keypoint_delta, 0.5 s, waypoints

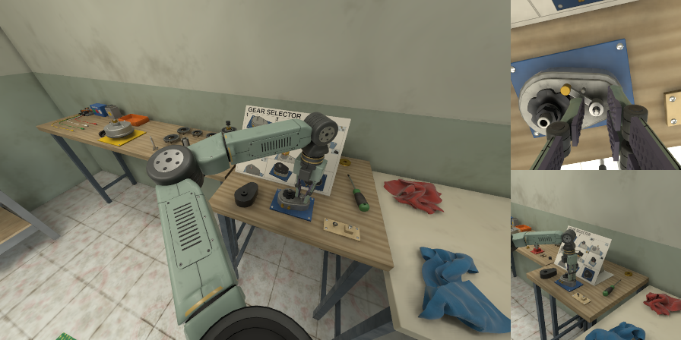R 166 437 414, 0 100 0, 84 0 -55, 23. Base. Camera 1356, 0 62 78, 100 0 0

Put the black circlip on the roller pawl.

R506466483512498524505501515
